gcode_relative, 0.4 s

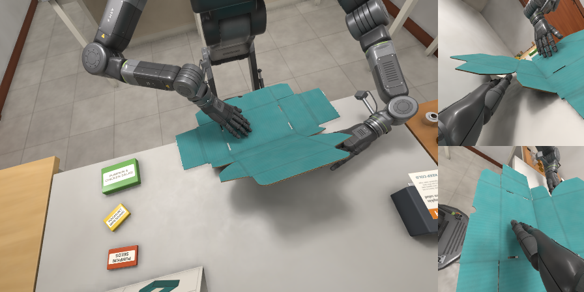R 339 -135 812, -8 -21 -98, 40 89 -22, 30, tips 55 104 74, 27 144 97, 5 155 100, -17 145 97, -39 121 88. L 540 171 799, 14 -49 -86, -24 82 -51, 29, tips 57 -103 75, 26 -141 100, 4 -153 102, -18 -145 97, -40 -121 88. Base. Camera 797 -138 1467, -49 -2 -87, 18 98 -12

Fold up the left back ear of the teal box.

T1 G91 G1 X-0.2 Y0.7 Z0.2 A0.0 B0.0 C0.0 S15.0
T1 M100 (middle) -0.1 -1.7 0.9
T2 G91 G1 X-31.1 Y79.8 Z1.1 A6.1 B1.8 C6.4 S28.6
T2 M100 (thumb) -2.4 -1.4 -1.4
